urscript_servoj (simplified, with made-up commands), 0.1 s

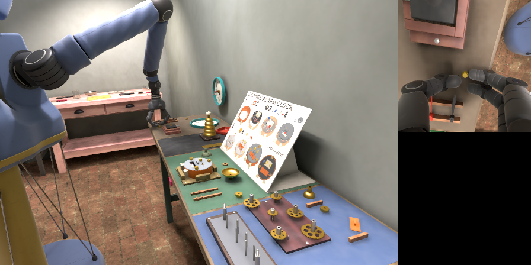R joints -52 139 22 114 -43 10 22, 682 -403 814, 0 0 -100, -62 78 0, 12, tips 0 -18 159, 15 17 160, -15 16 160. Torso joints 629. Base. Camera -760 -1134 1281, 90 29 -32, 29 -96 -6
servoj([-0.9131, 2.4244, 0.3882, 1.9816, -0.7555, 0.1824, 0.3755])
rq_move(235)
set_thumb([0.000, -0.018, 0.159])
set_index([0.015, 0.017, 0.160])
set_middle([-0.015, 0.016, 0.160])
set_torso([0.629])
set_base([0.000, 0.000, 0.0000])

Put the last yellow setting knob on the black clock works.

servoj([-0.9183, 2.4269, 0.3882, 1.9806, -0.7538, 0.1779, 0.3747])
rq_move(234)
set_index([0.015, 0.016, 0.161])
set_base([0.000, 0.000, -0.0002])
